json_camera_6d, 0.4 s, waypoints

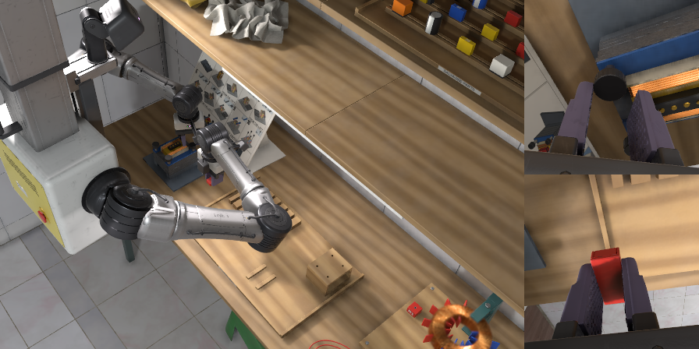R -146 9 1852, -3 66 75, 64 59 -49, 20. L -238 -117 2018, -3 67 74, -99 10 -14, 33. Base. Camera 1544, 3 -67 -74
{"right": {"position": [-0.146, 0.009, 1.852], "rotation": [0.772, -0.459, 0.440, 0.635, 0.593, -0.495], "gripper": 0.020}, "left": {"position": [-0.238, -0.117, 2.018], "rotation": [0.165, 0.738, -0.654, -0.986, 0.101, -0.135], "gripper": 0.033}, "base": [0.000, 0.000, 0.000]}

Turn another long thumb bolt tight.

{"right": {"position": [-0.147, 0.011, 1.851], "rotation": [0.772, -0.458, 0.442, 0.635, 0.592, -0.496], "gripper": 0.001}, "left": {"position": [-0.221, -0.091, 1.998], "rotation": [0.163, 0.738, -0.655, -0.986, 0.098, -0.135], "gripper": 0.032}, "base": [0.000, 0.000, 0.000]}
